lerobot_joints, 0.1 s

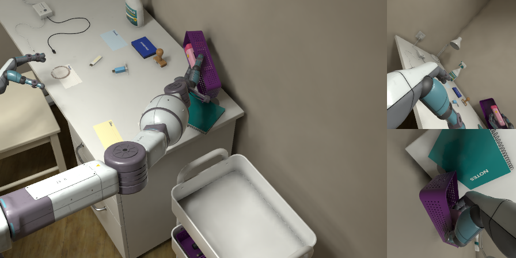R joints 113 2 -107 44 -13 3 -55, 1084 211 168, 79 55 28, 5 39 -92, 50, tips 22 31 153, 30 101 155, 5 101 154. L joints 10 9 37 134 37 -36 67, 559 479 170, 90 -40 -18, -42 -90 -8, 119, tips 21 13 152, 30 -130 154, 6 -130 154. Torso joints 369. Camera 211 -972 1521, 38 52 -77, 83 -56 3
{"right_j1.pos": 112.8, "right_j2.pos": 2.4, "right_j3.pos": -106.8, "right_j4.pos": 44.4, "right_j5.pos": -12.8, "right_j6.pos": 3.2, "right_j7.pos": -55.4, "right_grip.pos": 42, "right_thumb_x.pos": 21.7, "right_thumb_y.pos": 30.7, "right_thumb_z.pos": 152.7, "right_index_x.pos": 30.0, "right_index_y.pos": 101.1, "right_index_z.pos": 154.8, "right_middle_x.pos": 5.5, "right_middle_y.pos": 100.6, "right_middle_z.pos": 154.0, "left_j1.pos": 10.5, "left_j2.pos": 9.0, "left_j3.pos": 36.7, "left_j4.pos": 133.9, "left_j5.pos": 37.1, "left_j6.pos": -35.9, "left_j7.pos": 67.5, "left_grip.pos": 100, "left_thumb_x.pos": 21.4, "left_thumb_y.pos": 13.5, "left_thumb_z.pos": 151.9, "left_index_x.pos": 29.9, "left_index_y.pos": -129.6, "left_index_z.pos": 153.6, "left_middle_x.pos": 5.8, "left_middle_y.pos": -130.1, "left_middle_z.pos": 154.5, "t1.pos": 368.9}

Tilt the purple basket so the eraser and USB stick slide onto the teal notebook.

{"right_j1.pos": 111.2, "right_j2.pos": 3.3, "right_j3.pos": -104.0, "right_j4.pos": 47.7, "right_j5.pos": -15.8, "right_j6.pos": -3.1, "right_j7.pos": -58.5, "right_grip.pos": 29, "right_thumb_x.pos": 21.5, "right_thumb_y.pos": 49.6, "right_thumb_z.pos": 147.8, "right_index_x.pos": 29.3, "right_index_y.pos": 88.7, "right_index_z.pos": 153.6, "right_middle_x.pos": 6.2, "right_middle_y.pos": 90.6, "right_middle_z.pos": 151.6, "left_j1.pos": 10.5, "left_j2.pos": 9.0, "left_j3.pos": 36.7, "left_j4.pos": 133.9, "left_j5.pos": 37.0, "left_j6.pos": -35.9, "left_j7.pos": 67.5, "left_grip.pos": 100, "left_thumb_x.pos": 21.3, "left_thumb_y.pos": 13.5, "left_thumb_z.pos": 151.9, "left_index_x.pos": 29.9, "left_index_y.pos": -129.5, "left_index_z.pos": 153.6, "left_middle_x.pos": 5.8, "left_middle_y.pos": -130.0, "left_middle_z.pos": 154.5, "t1.pos": 369.0}
